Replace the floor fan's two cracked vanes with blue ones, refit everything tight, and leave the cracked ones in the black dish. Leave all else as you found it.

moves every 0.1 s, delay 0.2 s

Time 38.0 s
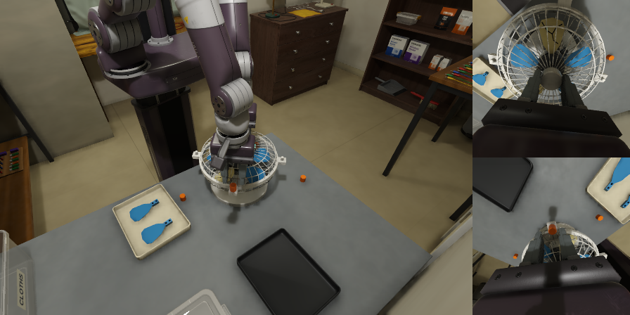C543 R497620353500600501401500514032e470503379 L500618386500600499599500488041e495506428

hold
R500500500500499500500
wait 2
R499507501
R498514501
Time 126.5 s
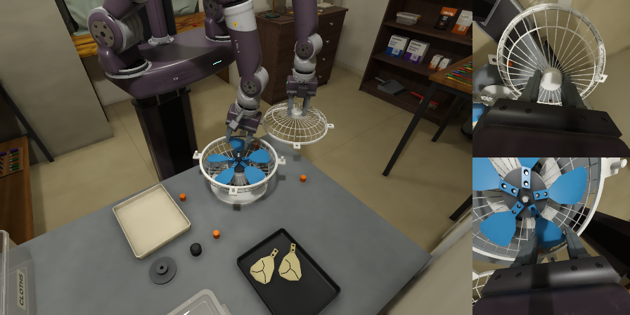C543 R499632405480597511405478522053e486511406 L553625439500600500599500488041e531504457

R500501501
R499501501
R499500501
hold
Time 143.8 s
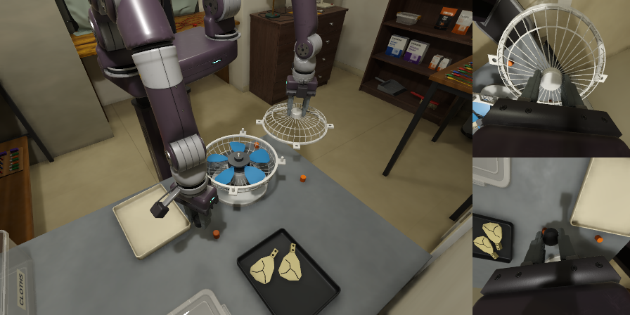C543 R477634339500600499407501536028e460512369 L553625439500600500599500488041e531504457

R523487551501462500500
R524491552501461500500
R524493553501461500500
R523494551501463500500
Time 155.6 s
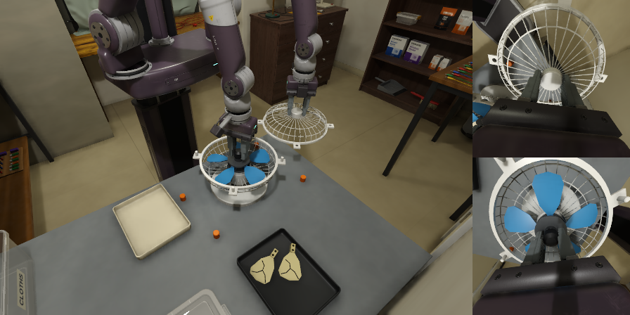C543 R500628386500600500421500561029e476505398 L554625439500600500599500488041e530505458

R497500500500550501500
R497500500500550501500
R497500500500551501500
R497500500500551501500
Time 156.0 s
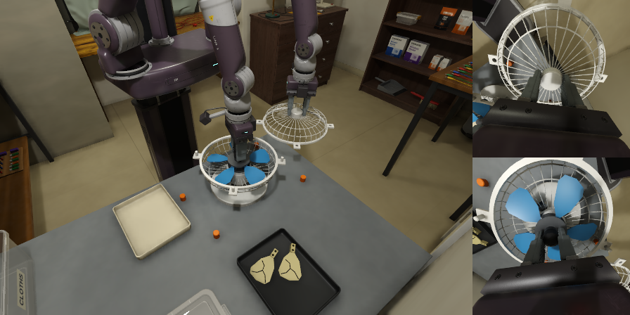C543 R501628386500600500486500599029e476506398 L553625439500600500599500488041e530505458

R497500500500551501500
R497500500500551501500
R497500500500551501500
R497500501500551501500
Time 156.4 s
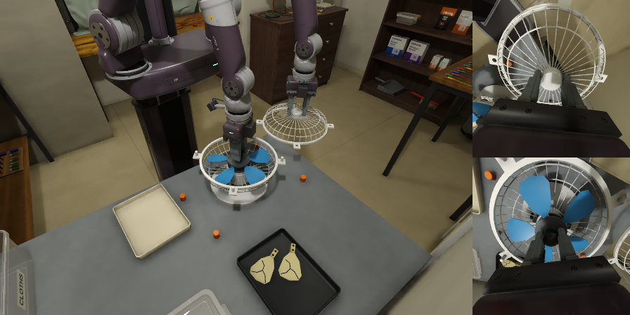C543 R501628385500600500560500580029e476506398 L553625439500600500599500488041e530505458

R497500501500550501500
R497500501500550501500
R497500501500551501500
R497500501500551501500
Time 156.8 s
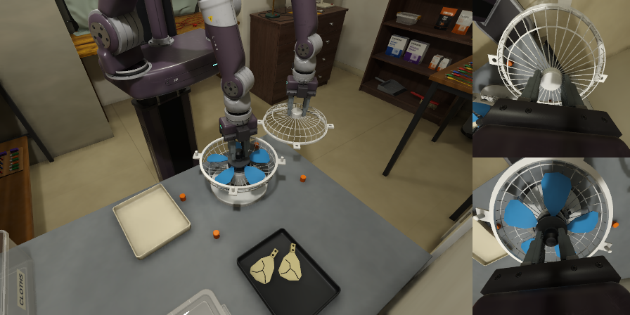C543 R500628385501600500599499515029e476506398 L553625439500600500599500488041e530505458

R497500501500551502500
R498500501500551502500
R498500501500551501500
R498500501500551501500
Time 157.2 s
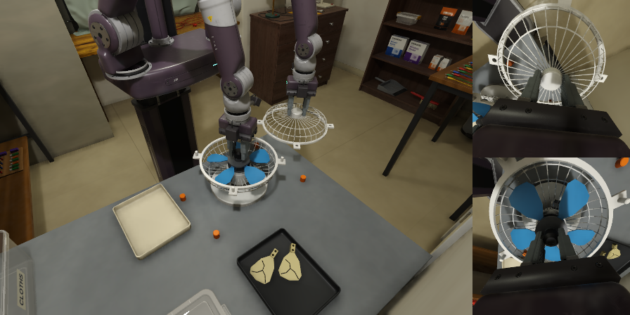C543 R500628385501600500581499441029e476506398 L553625439500600500599500488041e530505458

R498500501500551501500
R498500501500550501500
R498500500500547501500
R498500500500529500500
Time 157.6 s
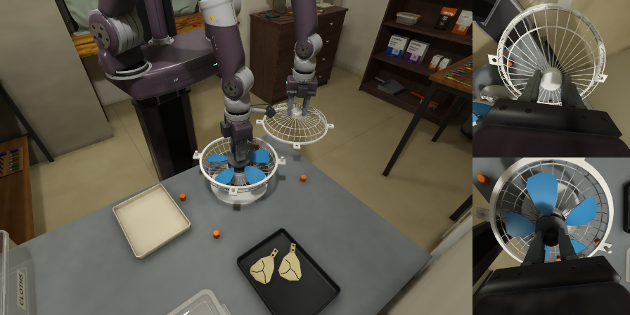C543 R500628386500600500516500401029e476506398 L553625439500600500599500488041e530505458

R498500500500510500500
hold
hold
R498500500500483500510
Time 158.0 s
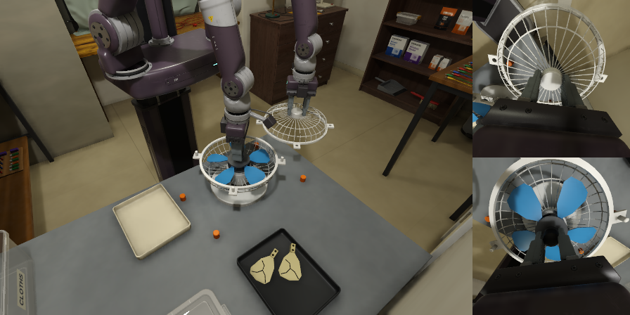C543 R500628386500600500480500402029e476506398 L553625439500600500599500488041e530505458

R498500500500466500508
R499499500501456500500
R500499500501451500500
R499499500500449500500
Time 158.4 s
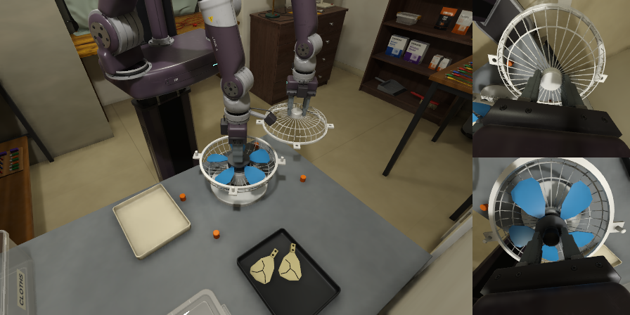C543 R500628386500600500513500401037e476506398 L553625439500600500599500488041e530505458

R499499500500449499500
R499499500501450499500
R499499500501450500500
R499499500500449500500
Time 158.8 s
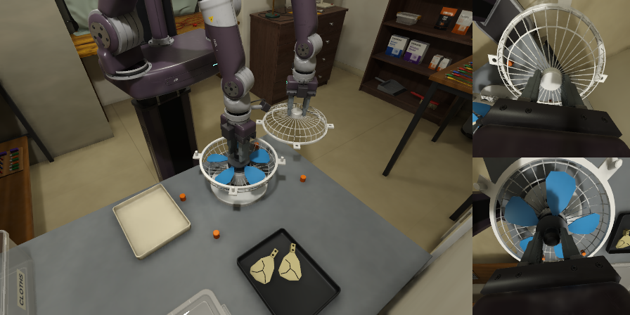C543 R500628386500600500579500439037e476506398 L553625439500600500599500488041e530505458

R499499501500449500500
R499499501500450500500
R499499500501450499500
R499500500501449500500
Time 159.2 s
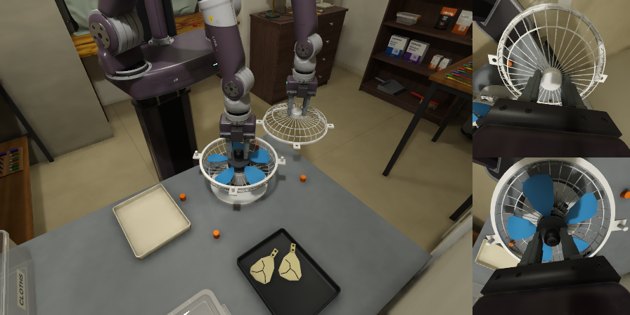C543 R500628386499600500599501512037e476506398 L553625439500600500599500488041e530505458

R499500500500449500500
R499499500500449500500
R499499501501450500500
R499499501501450500500
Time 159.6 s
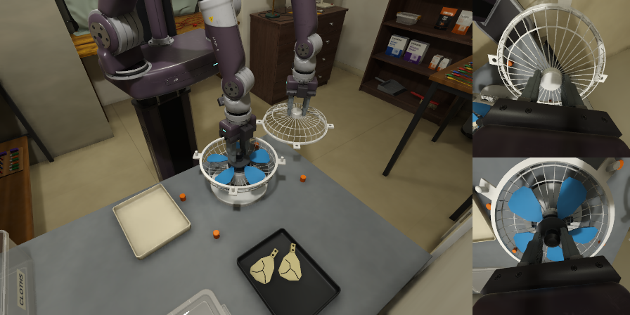C543 R500628385500600500562500578037e476506398 L553625439500600500599500488041e530505458

R499499500500449499500
R499499500500449499500
R499499500500450500500
R499500500500450500500
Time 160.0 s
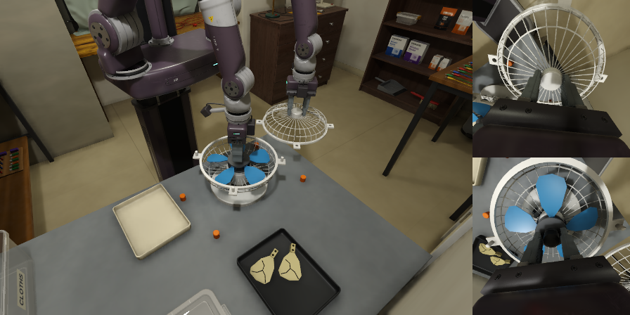C543 R500628386500600500489500599037e476506398 L553625439500600500599500488041e530505458

R499500500501449500500
R499499500501449500500
R499499501500450499500
R499499501500450499500
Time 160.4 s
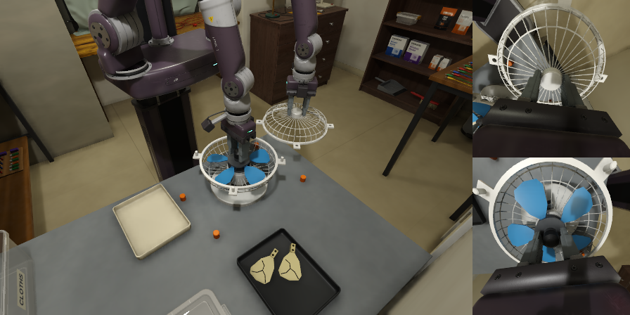C543 R500628385500600500422499563037e476506398 L553625439500600500599500488041e530505458

R499499500500449500500
R499499500500449500500
R499499500501450500500
R499499500501450500500
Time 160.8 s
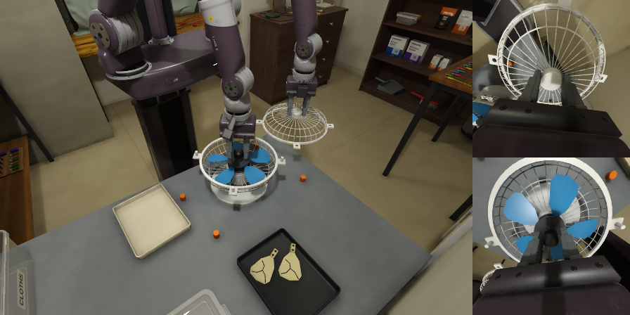C543 R500628386500600500400500490037e476506398 L553625439500600500599500488041e530505458

R499500501500453499500
R499499501500471499500
R499499500500493500463
R499499500500515500500
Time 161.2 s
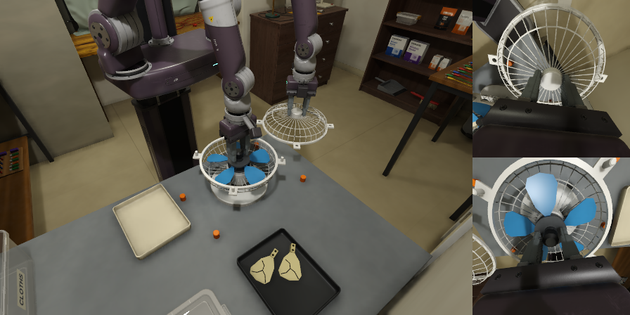C543 R500628386500600500431500428037e476506398 L553625439500600500599500488041e530505458

R498499500500532500500
R498499500500543500500
R498499500499549500500
R498500500499551500500
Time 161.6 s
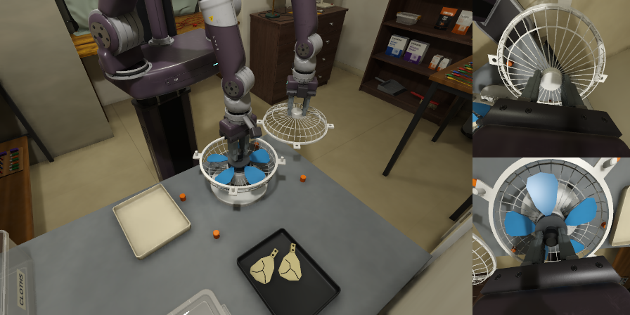C543 R500628386500600500413500451029e476506398 L554625439500600500599500488041e530505458

R498500500500551500500
R498500500500551500500
R497500500499551501500
R497500500499551501500
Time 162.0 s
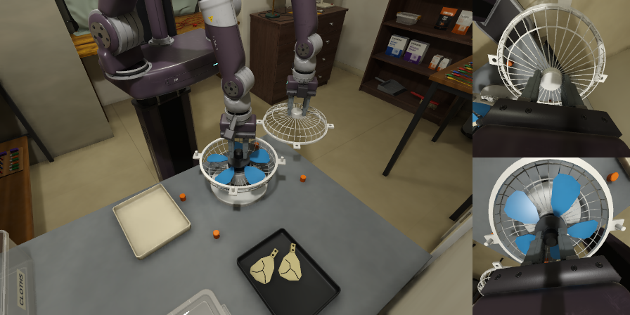C543 R500628386500600500403500526029e475506398 L553625439500600500599500488041e530505458

R497500500500551501500
R497500500500551500500
R497500500499551501500
R497500500500550501500
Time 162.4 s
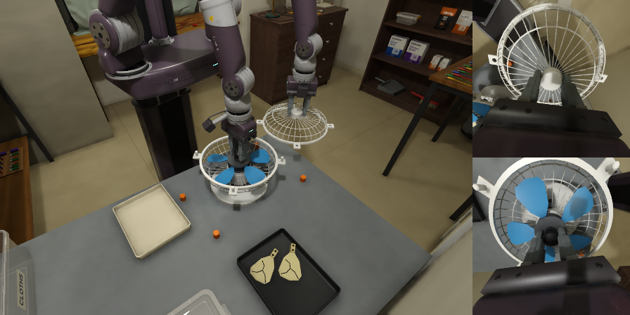C543 R501628386500600500450500587029e475506398 L554625439500600500599500488041e530505458

R497500500500551500500
R497500500499551501500
R497500500500550501500
R497500500499550500500
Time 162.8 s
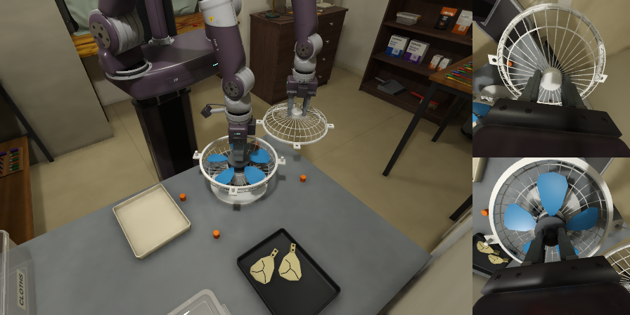C543 R501628386500600500526500597029e476506398 L553625439500600500599500488041e530505458

R497500500499551501500
R497500501500551501500
R497500501500551501500
R497500501500550501500
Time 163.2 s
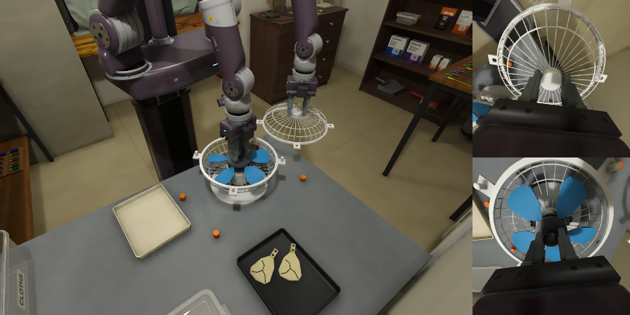C543 R500628385500600500586500550029e475506398 L553625439500600500599500488041e530505458

R497500501499551501500
R497500501500551501500
R497500501500550501500
R498500501500550501500
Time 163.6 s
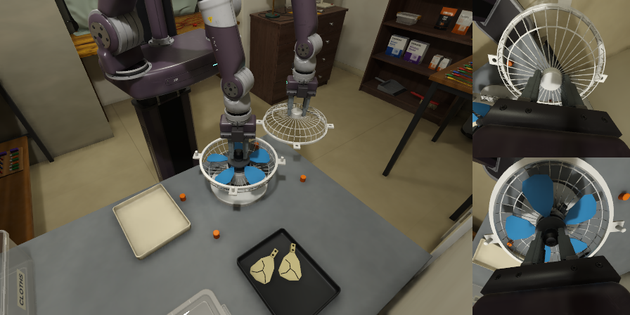C543 R500628385501600500597499475029e475506398 L553625439500600500599500488041e530505458

R498500501500551501500e504500498 Le499500500
R498500501500551501500
R498500501500550501500
R498500500500550501500
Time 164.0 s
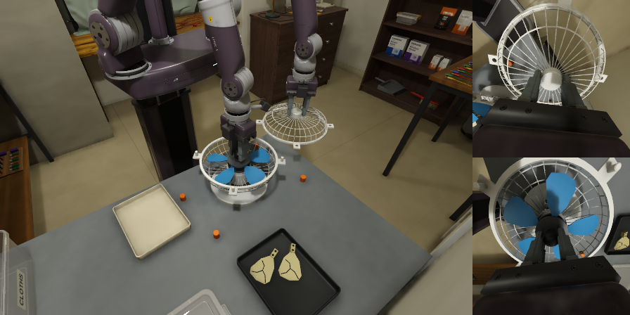C543 R500628385501600500551500414029e476506398 L553625439500600500599500488041e530505458

R498500500500547501500
R498500500500530501500
hold
hold
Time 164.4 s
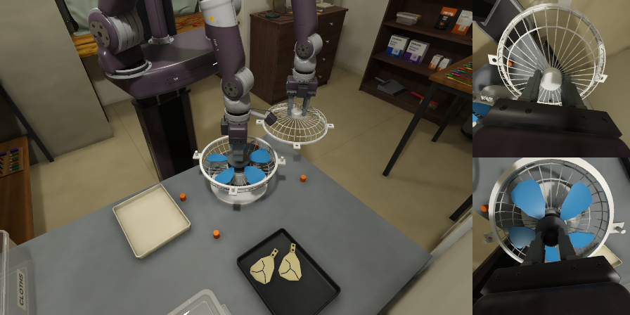C543 R500628386500600500483500401029e476506398 L553625439500600500599500488041e530505458

hold
R498500500500483500510
R498500500500466500508
R499499500501456500500
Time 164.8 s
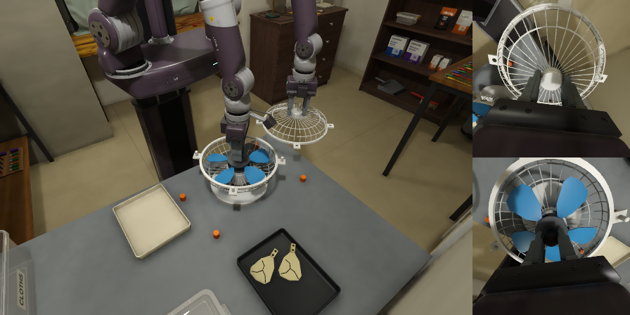C543 R500628386500600500483500401029e476506398 L553625439500600500599500488041e530505458

R499499500501451500500
R499499500500450500500
R499499501500450499500
R500499501501449499500
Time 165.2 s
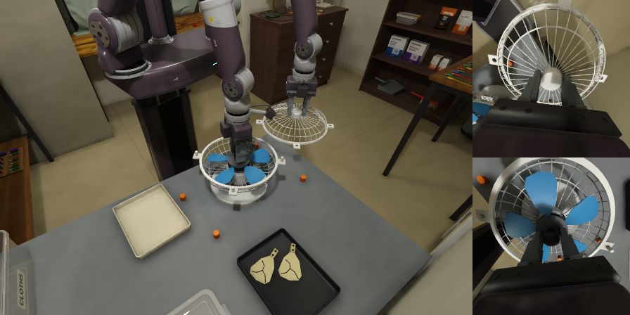C543 R500629385500600500549501413037e476506398 L553625439500600500599500488041e530505458

R499499500501449500500
R499499500500449500500
R499499500500450500500
R499499500500450500500
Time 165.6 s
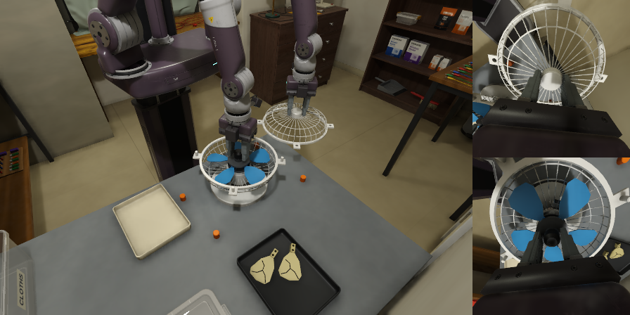C543 R500628386500600500596500473037e476506398 L553625439500600500599500488041e530505458

R499500500501449500500
R499500501501449500500
R499499500500449500500
R499499500500449499500
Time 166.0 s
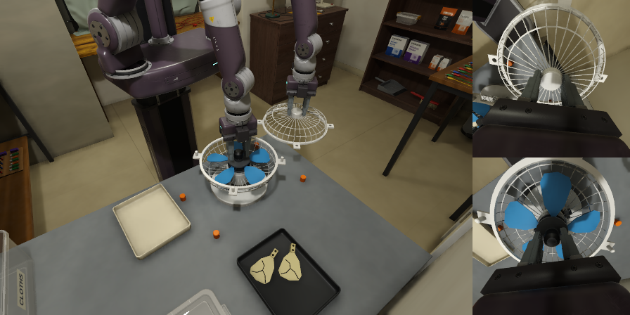C543 R500628386499600500587500549037e476506398 L553625439500600500599500488041e530505458

R498499501501450500500
R498499501500450500500
R499499500500449500500
R499499500501449500500
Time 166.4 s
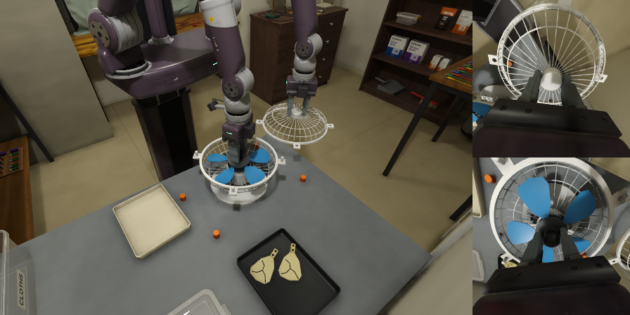C543 R500628386500600500519500598037e476506398 L553625439500600500599500488041e530505458

R499500500501449500500
R499500500500450499500
R499499500500450499500
R499499501500449500500
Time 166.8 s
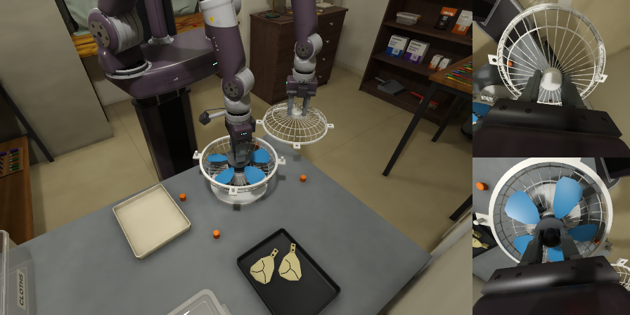C543 R500629386500600500452500588037e476506398 L553625439500600500599500488041e530505458

R499499501500449500500
R499499500501449500500
R499499500501449500500
R499499500500450499500
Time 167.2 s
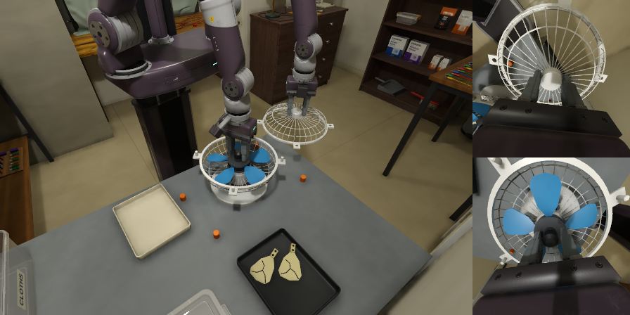C543 R500628386500600500404500529037e476506398 L553625439500600500599500488041e530505458

R499499500500450499500
R499499501500449500500
R499500501501453500500
R499499500501471500500
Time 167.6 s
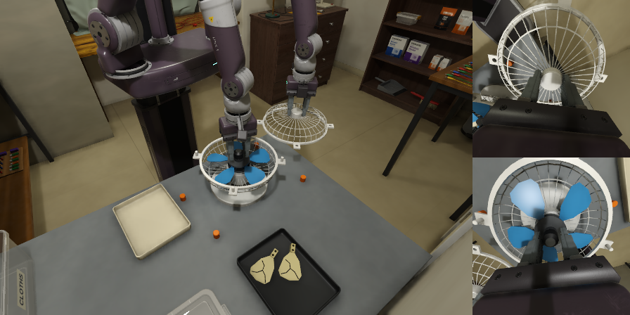C543 R500628386500600500412500453037e476506398 L553625439500600500599500488041e530505458

R499499500500493499463
R499499500499515499500
R499499500500532500500
R499499500500543500500
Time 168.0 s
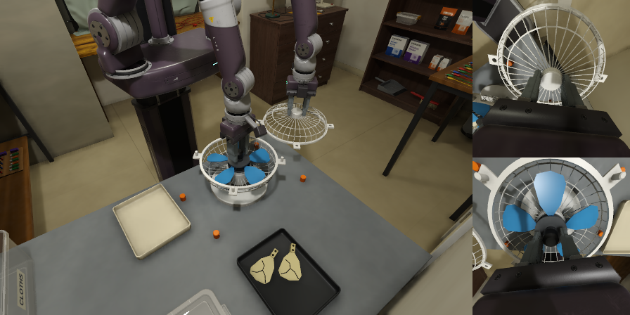C543 R500628386500600500430500428037e476506398 L553625439500600500599500488041e530505458

R499500500500549500500
R497500500500550501500
R497500500499550501500
R497500500499551501500
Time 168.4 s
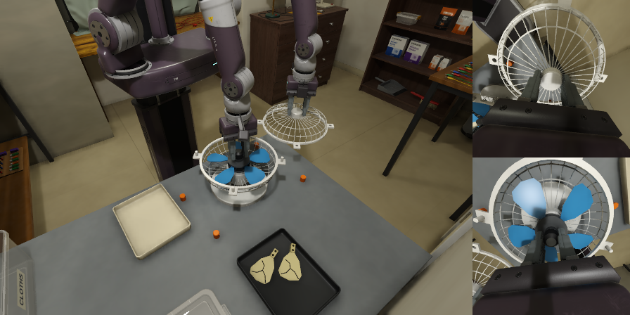C543 R500628386501600500401501488029e476506398 L554625439500600500599500488041e530505458

R497500500500551501500
R497500500500551501500
R497500500500550501500
R498500500500550501500
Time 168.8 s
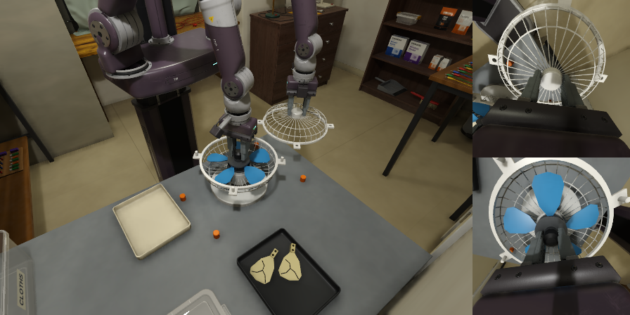C543 R500628386501600500421501561029e476506398 L554625439500600500599500488041e530505458

R497500500500551501500
R497500500500551501500
R497500500500551501500
R497500500500551501500
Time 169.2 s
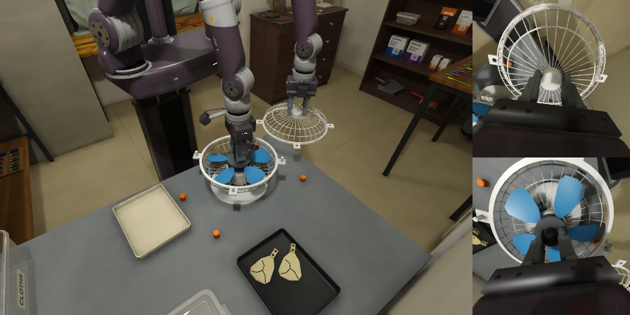C543 R500628386500600500486500599029e476506398 L553625439500600500599500488041e530505458

R498500500500551501500
R497500500500551501500
R497500500499550500500
R497500500499551501500
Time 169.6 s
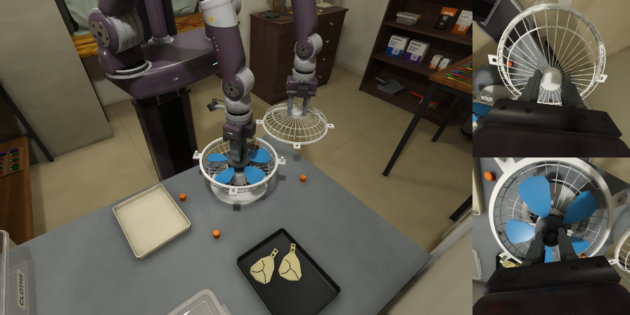C543 R500628386500600500560500580029e476506398 L553625439500600500599500488041e530505458

R497500500500551501500
R497500500500551501500
R497500500500551501500
R497500500500550501500
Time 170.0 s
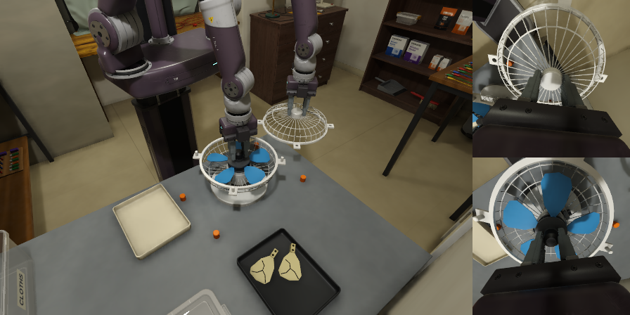C543 R500628386500600500599499514029e476506398 L553625439500600500599500488041e530505458

R497500500500550501500
R497500500500551501500
R497500500500551501500
R497500500500551501500
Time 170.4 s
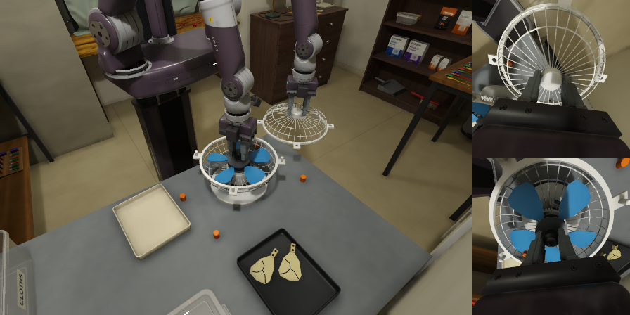C543 R500628386501600500581499441029e476506398 L553625439500600500599500488041e530505458

R497500500500551501500
R497500500500551501500
R497500500500547501500
R497500500500529501500
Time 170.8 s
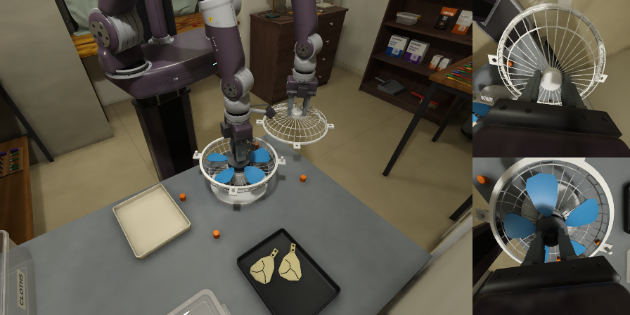C543 R500628386501600500515500401029e476506398 L554625439500600500599500488041e530505458

hold
hold
hold
R499499500500500500500
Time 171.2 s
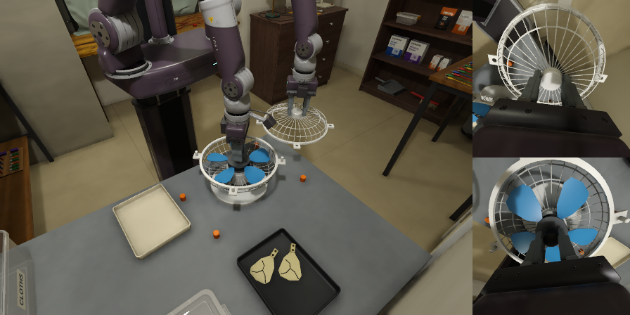C543 R500628386501600500480500402029e476506398 L553625439500600500599500488041e530505458

hold
hold
hold
R498500500500483501510
R497500500501466501508
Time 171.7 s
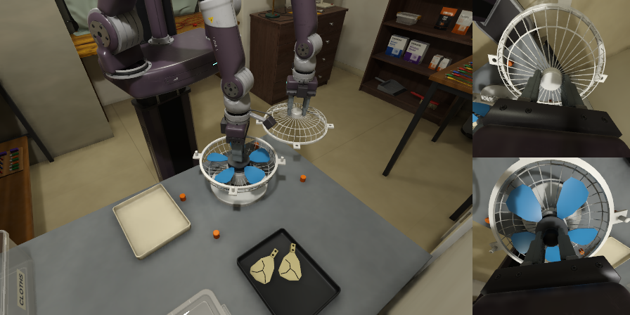C543 R500628386501600500479500402029e476506398 L553625439500600500599500488041e530505458

R498500500501458500500
R499499500500453500500
R499499501500452500500
R499499501501452500500
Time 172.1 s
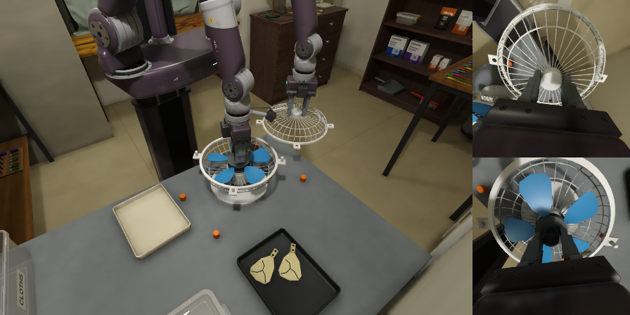C543 R500629385500600500539500408037e476506398 L553625439500600500599500488041e530505458

R498499501501452500500
R499499500500452499500
R499499500500452499500
R499499500501452500500
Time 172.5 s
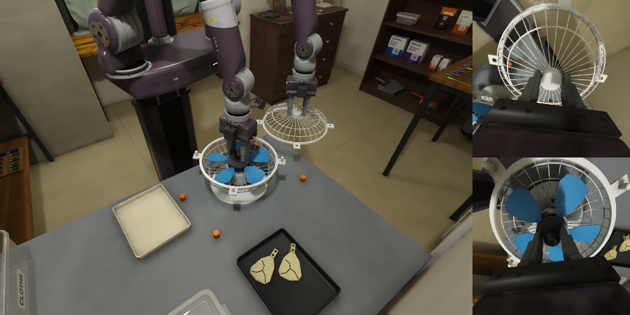C543 R500629386500600500591500459037e476506398 L553625439500600500599500488041e530505458

R499500500501452500500
R499500500500451500500
R499499501500451500500
R499499501500452500500
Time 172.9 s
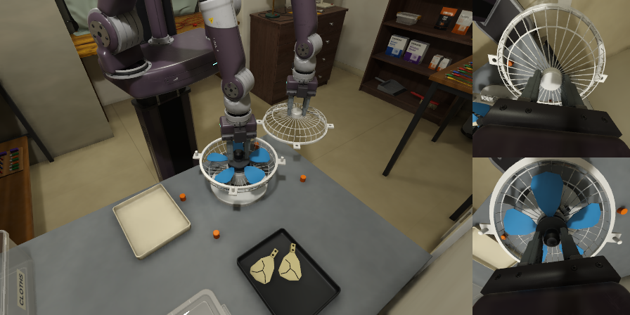C543 R500629385500600500595500531037e476506398 L553625439500600500599500488041e530505458

R499499500501452500500
R499499500501452500500
R499499500500452499500
R499499500500452499500
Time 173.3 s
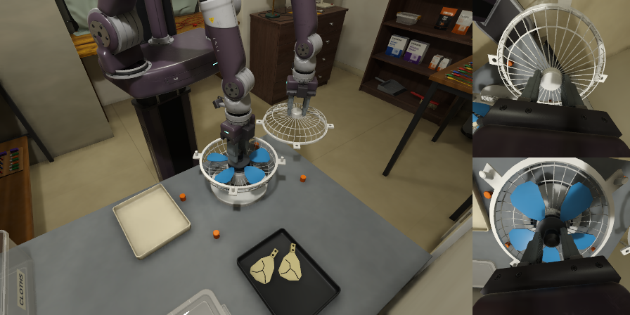C543 R500629386499600500549500587037e476506398 L553625439500600500599500488041e530505458

R498499501500452500500
R499500501500455500500
R499499500500472500500
R499499500500493500463
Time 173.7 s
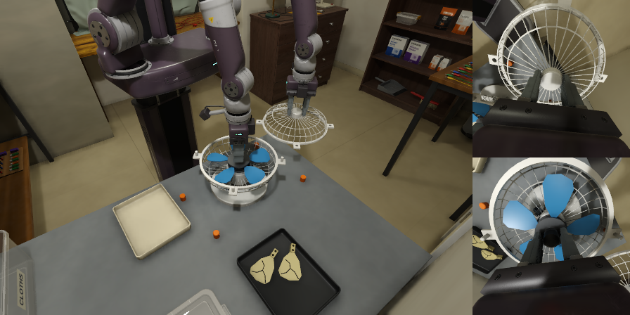C543 R500629386500600500479500598037e476506398 L553625439500600500599500488041e530505458

R499499500500515500500
R499499500500533500500
R499499500500544500500
R499499500500548500500
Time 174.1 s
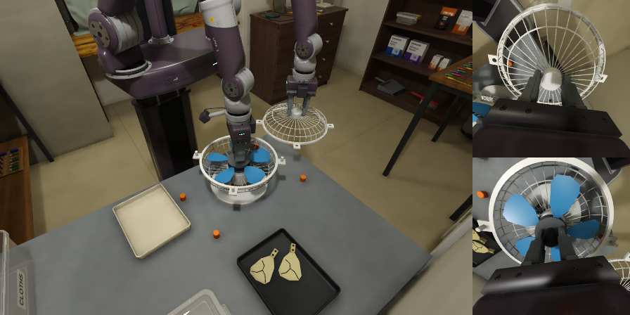C543 R500629386500600500495500600029e476506398 L553625439500600500599500488041e530505458

R499499500500537500500
R498499500500524500500
R498499500499518501500
R498499500499517501500
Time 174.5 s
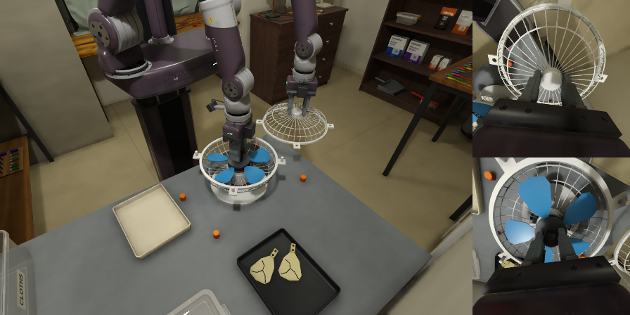C543 R500629386500600500549500587029e476506398 L553625439500600500599500488041e530505458

R498499500500517500500
R498500500500520500500
R498500499499532500500
R498500499499542500500
